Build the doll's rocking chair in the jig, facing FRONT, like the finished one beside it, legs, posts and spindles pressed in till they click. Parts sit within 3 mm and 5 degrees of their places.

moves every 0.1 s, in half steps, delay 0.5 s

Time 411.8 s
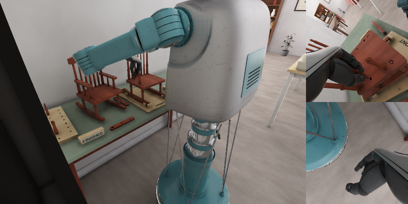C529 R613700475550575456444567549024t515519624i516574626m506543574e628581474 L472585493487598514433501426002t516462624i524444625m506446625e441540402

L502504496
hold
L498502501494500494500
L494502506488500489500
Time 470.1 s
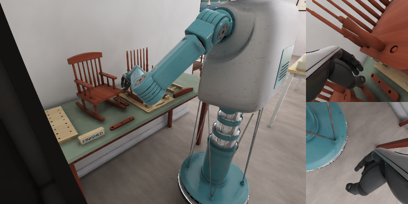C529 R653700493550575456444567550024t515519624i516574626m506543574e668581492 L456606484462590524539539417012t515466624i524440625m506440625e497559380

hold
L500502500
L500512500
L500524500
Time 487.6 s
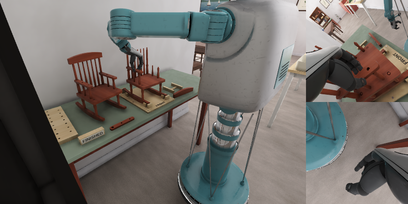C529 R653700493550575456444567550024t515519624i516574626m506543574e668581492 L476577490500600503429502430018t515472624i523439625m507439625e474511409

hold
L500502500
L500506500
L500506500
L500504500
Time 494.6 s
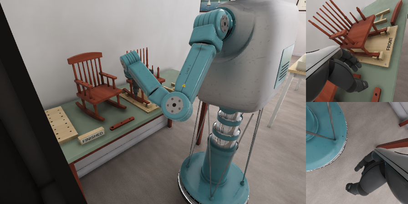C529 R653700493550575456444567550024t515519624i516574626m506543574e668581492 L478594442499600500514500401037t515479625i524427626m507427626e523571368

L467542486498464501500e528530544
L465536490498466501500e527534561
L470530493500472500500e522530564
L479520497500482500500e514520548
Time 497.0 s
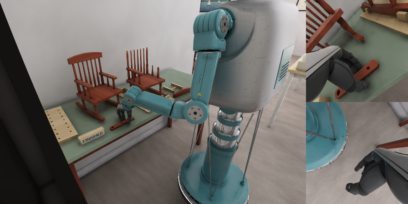C529 R653700493550575456444567550024t515519624i516574626m506543574e668581492 L463630433500600500569500428036t515479625i524429626m506429625e543584386

Lt500497499i500502499m500501499
Lt500490497i499505498m500504498
Lt501482495i499508497m500507497
Lt502476492i498511496m499510496
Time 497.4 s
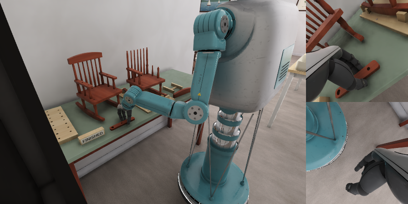C529 R653700493550575456444567550024t515519624i516574626m506543574e668581492 L463630433500600500569500428023t515474625i524437626m506436626e543584386

hold
Li498511496
hold
Lt503478493
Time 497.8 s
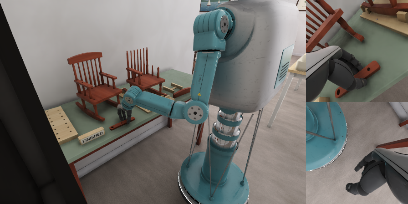C529 R653700493550575456444567550024t515519624i516574626m506543574e668581492 L463630433500600500569500428020t515473625i524439626m506437625e543584386

hold
L500488500
L500462500
L501430502500502500500e489494486
L505404504500504500500e478490481
L509392511500510500500
L515388519500516500500
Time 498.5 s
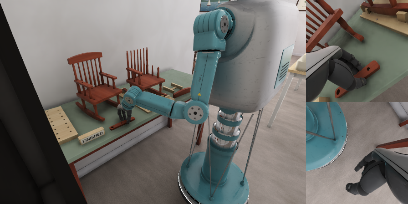C529 R653700493550575456444567550024t515519624i516574626m506543574e668581492 L463630433500600500569500428018t515472624i524439625m506438625e543584386

L523390528500522500500
L532394534502528499500
L538402540501534497500
L541412545499538498500
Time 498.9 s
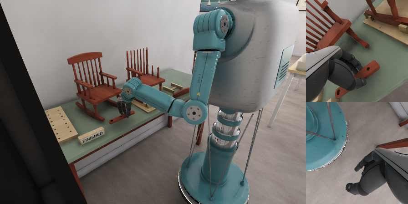C529 R653700493550575456444567550024t515519624i516574626m506543574e668581492 L463617434500600500568500427018t515472624i524439625m506438625e541583383

L542424549499540498500
L542434549502540499500e436480522
L543440551502540499500e439478527
L543440551502540499500e438472533
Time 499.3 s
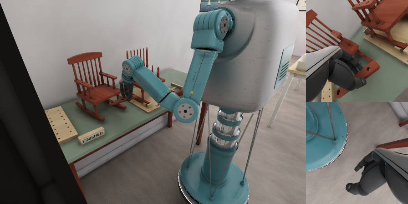C529 R653700493550575456444567550024t515519624i516574626m506543574e668581492 L468594439499600500557501418018t515472624i524439625m506438625e531581383

L540440555500542500500e427458523
L540440558499542498500e417442516
L536440567501540497500e415434527
L529440579501538497500e423434550
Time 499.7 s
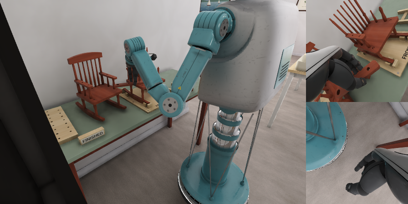C529 R653700493550575456444567550024t515519624i516574626m506543574e668581492 L477578449499600500532500405018t515472624i524439625m506438625e518577387

L532440586502536499500e432434568
L542440587502536499500e444434575
L554446579502538499500e458444579
L563450571502538499500e472450578
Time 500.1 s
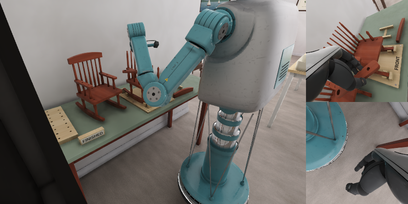C529 R653700493550575456444567550024t515519624i516574626m506543574e668581492 L486565460499600499503499400018t515472624i524439625m506438625e502569392

L559462573503538498500e485456579
L541474585502540499500
L522488600502540499500
L507498610502538499500
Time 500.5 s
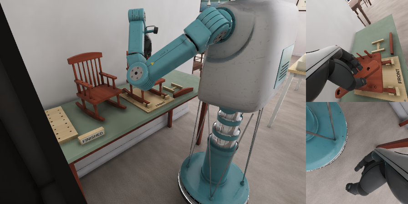C529 R653700493550575456444567550024t515519624i516574626m506543574e668581492 L493553477499600499476499403018t515472624i524439625m506438625e488555405

L498502604502534499500
L493504588503528501500
L493504559503518501500
L494502528
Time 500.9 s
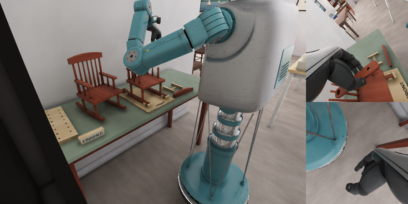C529 R653700493550575456444567550024t515519624i516574626m506543574e668581492 L504545493500600499449499414018t515472624i524439625m506438625e484545423

L497502507
hold
hold
hold
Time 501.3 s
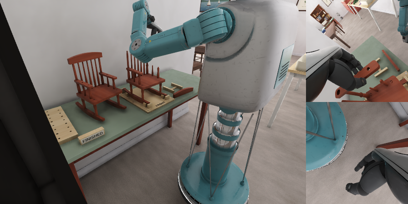C529 R653700493550575456444567550024t515519624i516574626m506543574e668581492 L505545514500600499429500429018t515472624i524439625m506438625e489537442

hold
hold
L497498499
hold
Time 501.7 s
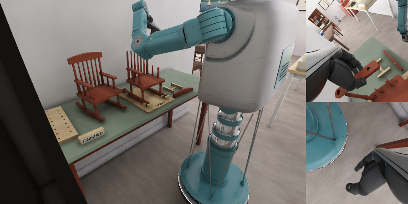C529 R653700493550575456444567550024t515519624i516574626m506543574e668581492 L505545517500600500427500431018t515472624i524439625m506438625e490536445

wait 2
L502512499500496500500
L503522498502494499500
L502526499
L500524500
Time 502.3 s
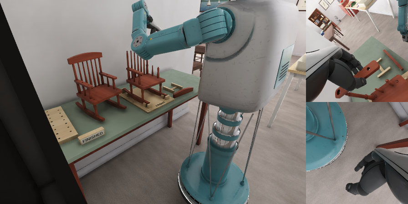C529 R653700493550575456444567550024t515519624i516574626m506543574e668581492 L504545517500600500427500431018t515472624i524439625m506438625e490536445

L500522500
L498518501
L498514501
L500510500
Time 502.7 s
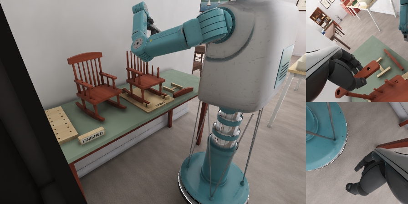C529 R653700493550575456444567550024t515519624i516574626m506543574e668581492 L505548517501600501429501429018t515472624i524439625m506438625e490538443

L502508499
L503506498
L502508499
L500508500
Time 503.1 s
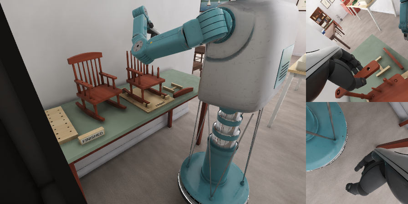C529 R653700493550575456444567550024t515519624i516574626m506543574e668581492 L504552517501600501429501429018t515472624i524439625m506438625e490540442

L498510501
L498510501
hold
L500502500
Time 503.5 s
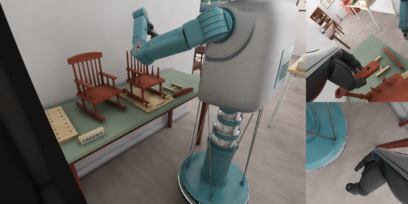C529 R653700493550575456444567550024t515519624i516574626m506543574e668581492 L505554517501600501429501429018t515472624i524439625m506438625e490542441

hold
hold
L500524500
L500550500501498502500
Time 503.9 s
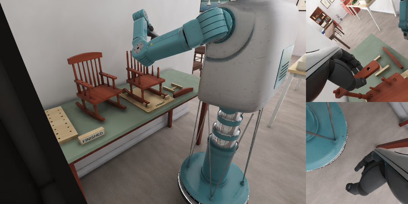C529 R653700493550575456444567550024t515519624i516574626m506543574e668581492 L504556517501600501429501429018t515472624i524439625m506438625e490543441

L499564498
L499562498
L500558500
L500552500
L500534500
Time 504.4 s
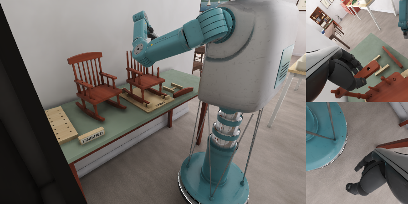C529 R653700493550575456444567550024t515519624i516574626m506543574e668581492 L504560517500600501429501429018t515472624i524439625m506438625e491543440

hold
hold
hold
hold
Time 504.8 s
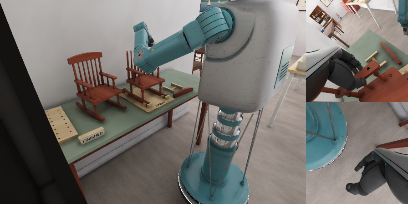C529 R653700493550575456444567550024t515519624i516574626m506543574e668581492 L504572517500600501430501429018t515472624i524439625m506438625e492550437

L500502500
hold
L500504500
L500504500
L500504500
L500504500
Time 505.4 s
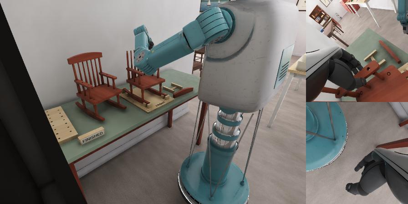C529 R653700493550575456444567550024t515519624i516574626m506543574e668581492 L504575517500600501430501429018t515472624i524439625m506438625e493551436

Li498512496m500510496
L498502501
L499502503
L501504502
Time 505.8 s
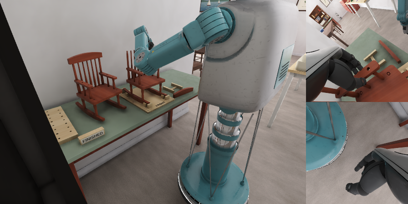C529 R653700493550575456444567550024t515519624i516574626m506543574e668581492 L504576517500600501430501429018t515472624i524439625m506438625e493552436

L500506500
L499506498
hold
hold
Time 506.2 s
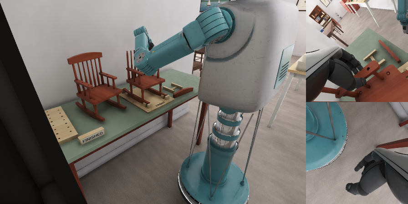C529 R653700493550575456444567550024t515519624i516574626m506543574e668581492 L504577517500600501430501429018t515472624i524439625m506438625e493552436

hold
L500504500
L500506500
L500506500
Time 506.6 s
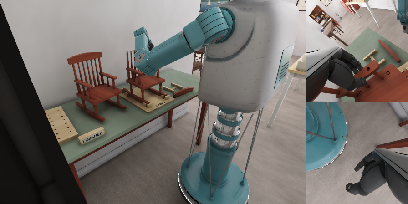C529 R653700493550575456444567550024t515519624i516574626m506543574e668581492 L504578517500600502430501429018t515472624i524439625m506438625e493552436

L500504500
hold
hold
L500502500t502483495i498509497m500507497
Lt501494499i499503499m500503499
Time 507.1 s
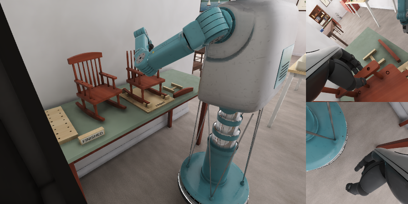C529 R653700493550575456444567550024t515519624i516574626m506543574e668581492 L504578517500600502430501429018t515472624i524439625m506438625e494553435

Lt500501500i500499500m500499500
Lt500501500i500499500m500499500
Lt500502500i500498500m500498500
Lt500502500i500498500m500498500
Lt500505500i500493500m500494500
Lt500506500i500492500m500493500
Lt500503500
hold
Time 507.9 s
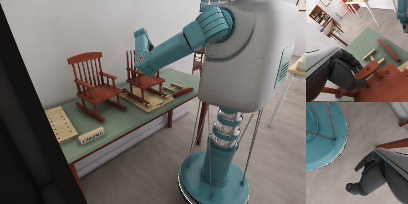C529 R653700493550575456444567550024t515519624i516574626m506543574e668581492 L504579517500600502430501429022t515474625i524437626m507436625e494553435

hold
Lm500499500
L500496500
L500474500e500496507
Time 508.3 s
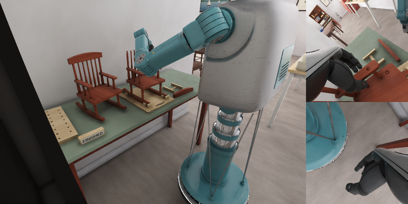C529 R653700493550575456444567550024t515519624i516574626m506543574e668581492 L504579517500600501430501429034t515479625i524430626m507430625e494553435

L500450500
L501440502
L500446500
L500468500
L500488500
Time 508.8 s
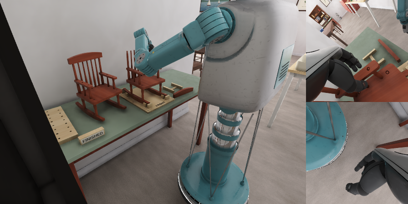C529 R653700493550575456444567550024t515519624i516574626m506543574e668581492 L504578517500600501430501429036t515479625i524428626m507428625e494553435

hold
hold
hold
L516498514508502495500t500498500i500501500m500501500
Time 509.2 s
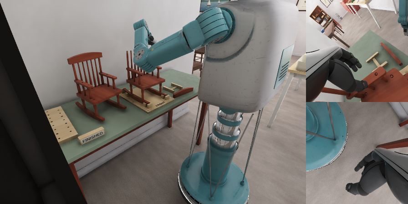C529 R653700493550575456444567550024t515519624i516574626m506543574e668581492 L504567517500600502430501429036t515479625i524428626m507427625e492549438

L535494528517506489500t501492499i500504499m500503499
L548490538524508485500t500497500i500503500m500502500
L553488542527510483500t500494499i500503500m500503500
L555486541529508482500t500502500i500500501m500501500
L555484541529506482500i500499500
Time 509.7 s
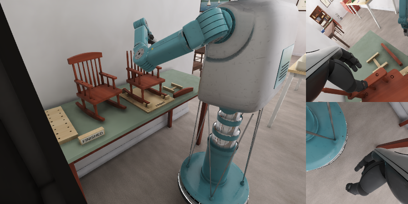C529 R653700493550575456444567550024t515519624i516574626m506543574e668581492 L504566517500600502430501429036t515479625i524428626m507427625e492548438

L554478539529504482500i500499500e520518506
L552476536529504482500e507508500
L551474534527502480500e506508498
L547474532525500479500e509510499
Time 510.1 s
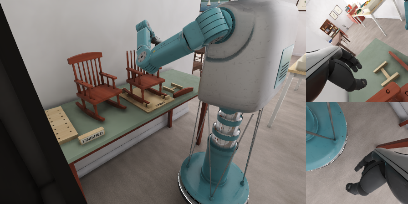C529 R653700493550575456444567550024t515519624i516574626m506543574e668581492 L514564525510598516427519434028t515474624i524431625m507430625e496552440

L542474528523500480500e507508500
L531480523518498484500e504506500
L518488512511498491500e502504499
Le502502499
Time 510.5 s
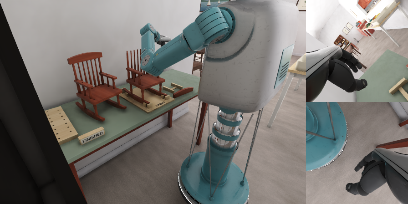C529 R653700493550575456444567550024t515519624i516574626m506543574e668581492 L526560534524590535429541443030t515476624i524431626m507431625e500556442

L500500500
hold
hold
hold
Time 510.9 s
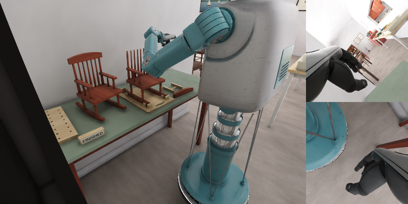C529 R653700493550575456444567550024t515519624i516574626m506543574e668581492 L535554540536580549436559451030t515476624i524431626m507431625e501557442

L504496502503500498500
L510492508506500494500e501502502
L518484512511498491500e501502502
L523478516515496486500e506504501
L527472520519496481500e510506501
L531468525521494477500e511508502
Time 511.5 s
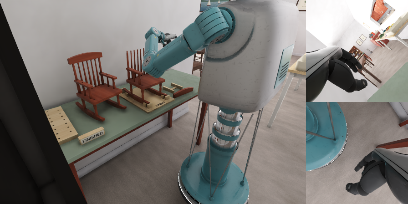C529 R653700493550575456444567550024t515519624i516574626m506543574e668581492 L536553541537578550437561452030t515476624i524431626m507431625e501557442

L532464527521490474500e512510504
L530460528522484471500e514514503
L524460530522480467500e517514504
L516464532519476464500e518514502
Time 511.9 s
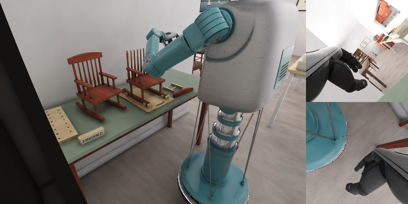C529 R653700493550575456444567550024t515519624i516574626m506543574e668581492 L539550543541572556442568455030t515476624i524431626m507431625e502558442

L507472533514472462500e521514503
L499484532508468461500e523516502
L492500532501464461500e523518502
L485518531492460462500e524518504
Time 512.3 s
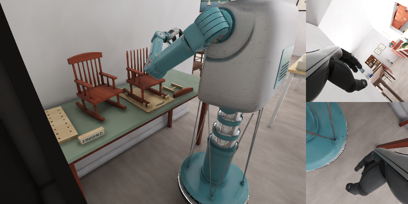C529 R653700493550575456444567550024t515519624i516574626m506543574e668581492 L546542550548554569459583463030t515476624i524431626m507431625e504560443

L482538528484456465500e525518503
L481560522475456469500e525516503
L484582513467456471500e524514501
L489602502458458475500
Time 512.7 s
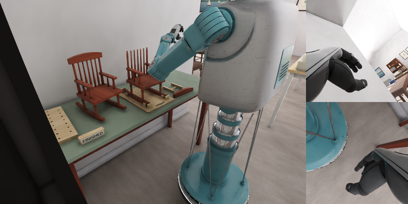C529 R653700493550575456444567550024t515519624i516574626m506543574e668581492 L548535557545533583490594467030t515476624i524431626m507431625e508562444

L498616489451462479500
L507624474444468484500e523514502
L516626459440472489500e520510501
L523624447439476494500e518508502
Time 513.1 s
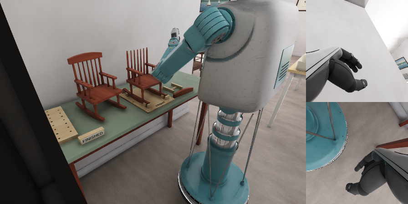C529 R653700493550575456444567550024t515519624i516574626m506543574e668581492 L544542563527534590525588460030t515476624i524431626m507431625e513566444

L530618435438482497500e521508503
L531606427440486499500e518508502
L531592423443490501500e517508501
L531578423446496502500e516506502
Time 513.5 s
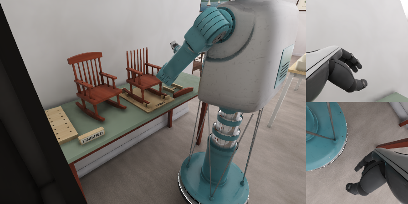C529 R653700493550575456444567550024t515519624i516574626m506543574e668581492 L543567561511560579551565444030t515476624i524431626m507431625e519569444

L530564426452498503500e514504503
L526550433459500503500e514504503
L521538444466500503500e511504502
L514526455473500503500e508502502
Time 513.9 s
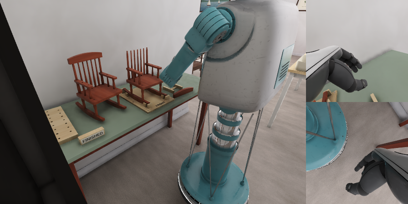C529 R653700493550575456444567550024t515519624i516574626m506543574e668581492 L548593547504588547561535429030t515476624i524431626m507431625e523571444

L509516470481500503500e507500503
L506508484488500500500
hold
hold
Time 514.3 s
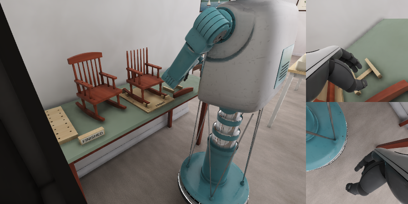C529 R653700493550575456444567550024t515519624i516574626m506543574e668581492 L554608529501599515562511423030t515476624i524431626m507431625e526572444

L500520500
L500540500502502499500
L500550500
L500550500
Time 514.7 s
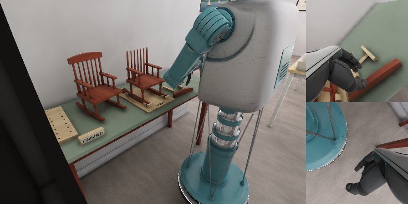C529 R653700493550575456444567550024t515519624i516574626m506543574e668581492 L556612522500600500562500422030t515476624i524431626m507431625e527573444

L502548499
L500542500
L500526500
L500510500
